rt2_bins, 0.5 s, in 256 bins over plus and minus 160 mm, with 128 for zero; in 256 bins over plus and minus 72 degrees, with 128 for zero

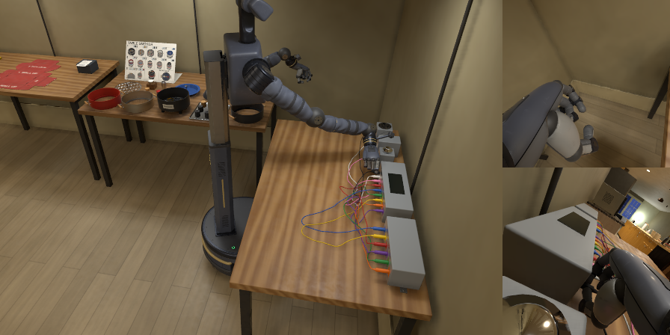R 603 -385 882, 3 -41 -91, -32 -87 37, 0, tips 15 37 106, 18 56 109, 7 45 63, -10 43 56, -22 42 51. L 438 352 1025, 14 -31 -94, -91 -42 0, 12, tips 17 -27 107, 17 -66 108, 6 -44 74, -10 -40 66, -21 -39 60. Base. Camera -180 -1757 2032, 11 79 -60, 99 -14 -1

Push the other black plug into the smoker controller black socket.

0 123 129 127 128 128 128 254 128 128 128 128 128 128 128 128 128 128 128 128 128 128 128 128 128 128 128 128 128 222 128 128 128 128 128 128 128 128 128 128 128 128 128 128 128 128 128 128
